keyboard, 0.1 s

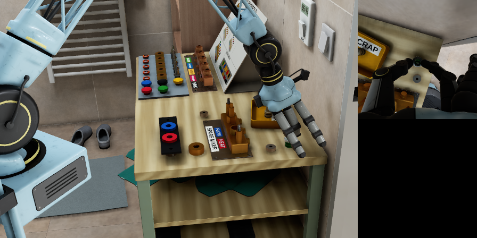R 276 667 1141, 32 94 10, 29 0 -96, 18, tips 0 -23 175, 30 124 157, 0 19 177, -30 123 159. Camera 724, -3 47 88, 100 6 0

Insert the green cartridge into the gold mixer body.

> z4
